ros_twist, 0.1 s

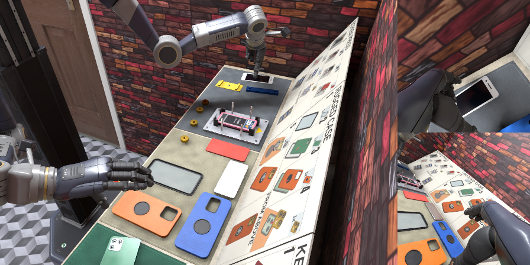R 436 -225 143, 40 36 -85, 63 57 53, 96, tips 15 -12 123, 21 106 124, 4 106 125, -13 107 122, -28 104 102. L 505 520 48, 3 -16 -99, 12 -98 16, 72, tips 15 12 123, 15 -106 124, 6 -44 74, -10 -41 66, -21 -39 60. Base. Camera 755 -508 635, -34 67 -66, 91 42 -3

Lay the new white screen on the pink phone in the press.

right_twist: {linear: {x: 0.000, y: 0.000, z: 0.000}, angular: {x: 0.00, y: 0.00, z: 0.00}}
right_gripper: {position: 0.096}
right_thumb: {thumb_x: 0.000, thumb_y: 0.000, thumb_z: 0.000}
right_index: {index_x: 0.000, index_y: 0.000, index_z: 0.000}
right_middle: {middle_x: 0.000, middle_y: 0.000, middle_z: 0.000}
right_ring: {ring_x: 0.000, ring_y: 0.000, ring_z: 0.000}
right_little: {little_x: 0.000, little_y: 0.000, little_z: 0.000}
left_twist: {linear: {x: 0.003, y: -0.008, z: -0.011}, angular: {x: 0.03, y: 0.02, z: 0.04}}
left_gripper: {position: 0.072}
left_thumb: {thumb_x: 0.000, thumb_y: 0.000, thumb_z: 0.000}
left_index: {index_x: 0.000, index_y: 0.000, index_z: 0.000}
left_middle: {middle_x: 0.000, middle_y: 0.000, middle_z: 0.000}
left_ring: {ring_x: 0.000, ring_y: 0.000, ring_z: 0.000}
left_little: {little_x: 0.000, little_y: 0.000, little_z: 0.000}
cmd_vel: {linear: {x: 0.000, y: 0.000}, angular: {z: 0.00}}
